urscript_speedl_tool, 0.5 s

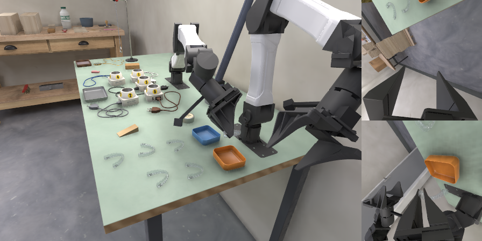R 134 325 518, 62 53 -57, 2 72 69, 10. L 219 284 373, -59 71 -39, 81 55 -22, 75. Camera 420, 1 48 87, 100 -1 0

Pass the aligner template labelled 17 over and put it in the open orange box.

speedl(in_tool([0.000, 0.000, 0.000, 0.00, 0.00, 0.00]), a=5) # right
rq_move(235) # right
speedl(in_tool([-0.077, 0.168, -0.095, -0.59, -0.20, 0.01]), a=5) # left
rq_move(0) # left
